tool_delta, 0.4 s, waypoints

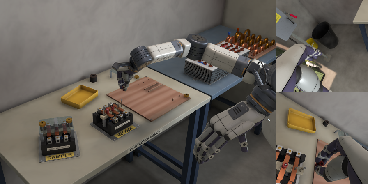R -41 740 1276, -2 100 5, -50 -5 86, 5, tips 15 36 125, 24 55 126, 7 56 126, -10 41 60, -21 40 55. L 212 515 602, 0 100 0, 99 0 17, 96, tips 15 12 123, 21 -106 124, 4 -106 125, -13 -107 122, -28 -104 102. Base. Camera 904, 2 51 86, 100 -3 0

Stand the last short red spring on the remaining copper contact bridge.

R535490540499501500495t500507498i499498499m499496498r500500499l500500500 L500500499500500500500 B500500500
